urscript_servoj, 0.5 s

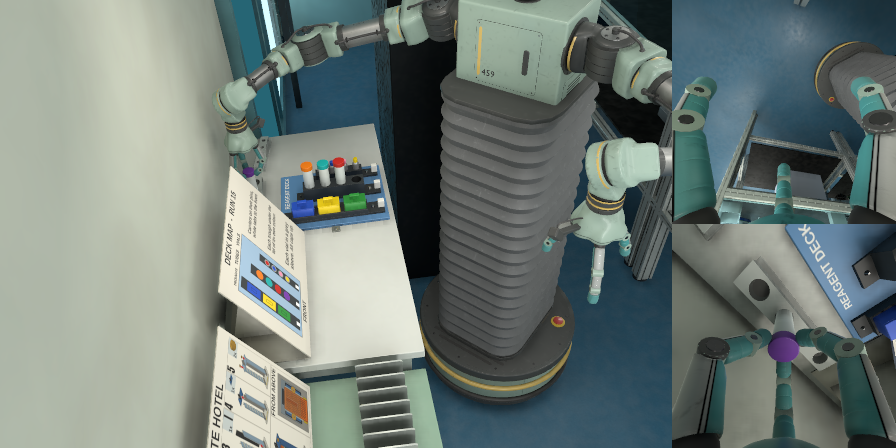R joints 66 62 -71 59 111 -97 -40, 501 -575 118, 0 0 -100, 42 91 0, 30, tips 0 -24 146, 20 11 146, -20 11 147. L joints 84 65 -75 105 -133 124 -93, 455 382 272, 0 0 -100, 0 -100 0, 142, tips 0 82 147, 71 -41 147, -71 -41 147. Torso joints 511. Base. Camera 1297 593 1136, -51 -53 -67, -65 75 -11
servoj([1.1446, 1.0773, -1.2454, 1.0282, 1.9423, -1.6975, -0.6961]) # right
rq_move(201) # right
set_thumb([0.000, -0.024, 0.146]) # right
set_index([0.020, 0.011, 0.146]) # right
set_middle([-0.020, 0.011, 0.147]) # right
servoj([1.4596, 1.1323, -1.3059, 1.8367, -2.3281, 2.1623, -1.6266]) # left
rq_move(0) # left
set_thumb([0.000, 0.082, 0.147]) # left
set_index([0.071, -0.041, 0.147]) # left
set_middle([-0.071, -0.041, 0.147]) # left
set_torso([0.511])
set_base([0.000, 0.000, 0.0000])

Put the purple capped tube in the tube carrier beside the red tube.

servoj([1.1882, 1.1036, -1.2455, 1.0769, 1.9741, -1.7655, -0.6426]) # right
rq_move(230) # right
set_thumb([0.000, -0.017, 0.144]) # right
set_index([0.011, 0.006, 0.142]) # right
set_middle([-0.010, 0.007, 0.142]) # right
servoj([1.4595, 1.1330, -1.3056, 1.8377, -2.3279, 2.1622, -1.6263]) # left
set_base([0.000, 0.000, -0.0001])
